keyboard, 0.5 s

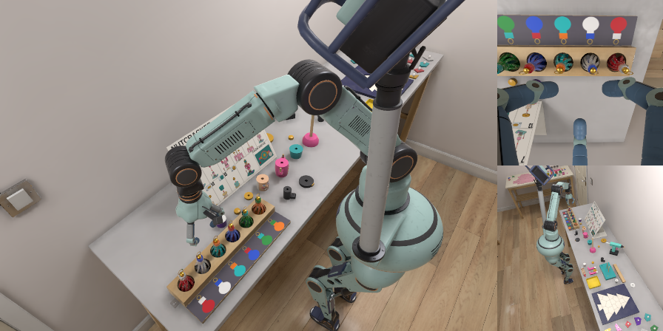R -186 755 520, -1 100 -1, -94 -1 -35, 59, tips 0 -37 138, 32 19 139, -33 19 140. Base. Camera 970, -4 70 71, 100 6 0

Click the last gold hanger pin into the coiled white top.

> d24 r18 w29 thumb 0 0 2
